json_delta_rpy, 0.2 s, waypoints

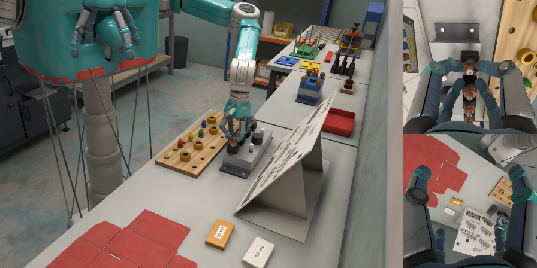R 417 -199 1242, 0 0 -100, 0 100 0, 126, tips 0 -73 123, 72 0 123, 0 72 123, -72 0 123. L 492 188 911, 0 0 -100, -47 -88 0, 28, tips 0 21 123, 20 0 123, 0 -20 123, -20 0 123. Base. Camera 1009 -571 1434, -57 65 -50, 73 68 6

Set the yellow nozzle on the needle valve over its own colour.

{"right": {"position": {"x": 0.2, "y": 0.0, "z": 0.1}, "rotation": {"roll": 0.0, "pitch": -0.1, "yaw": 0.0}}, "left": {"position": {"x": -12.0, "y": -1.5, "z": 21.1}, "rotation": {"roll": -0.1, "pitch": 0.0, "yaw": -0.5}, "grip": 0.21, "thumb": {"thumb_x": 0.0, "thumb_y": -0.6, "thumb_z": 0.6}, "index": {"index_x": -0.1, "index_y": 0.0, "index_z": 0.7}, "middle": {"middle_x": 0.0, "middle_y": -0.2, "middle_z": 0.7}, "ring": {"ring_x": 0.0, "ring_y": 0.0, "ring_z": 0.7}}, "base": {"forward": 0.7, "left": 0.0, "turn_left": 0.0}}
